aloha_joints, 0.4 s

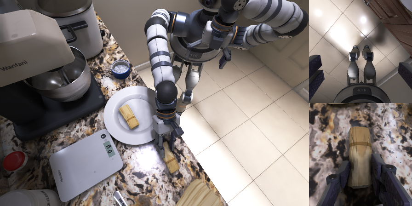R joints 142 -1 31 46 -26 -46 163, 673 -55 937, 52 22 -82, 60 -79 16, 37. L joints 159 9 86 75 -45 -105 70, 344 7 1087, 0 0 -100, 0 -100 0, 120. Torso joints 387. Camera 813 -108 1520, -48 -5 -88, -24 97 7
[2.769, 0.163, 1.494, 1.309, -0.780, -1.828, 1.221, 1.00, 2.481, -0.019, 0.548, 0.796, -0.457, -0.805, 2.843, 0.31, 0.387]

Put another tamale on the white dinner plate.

[2.770, 0.163, 1.494, 1.308, -0.781, -1.828, 1.221, 1.00, 2.530, -0.061, 0.564, 0.834, -0.430, -0.949, 2.818, 0.45, 0.387]
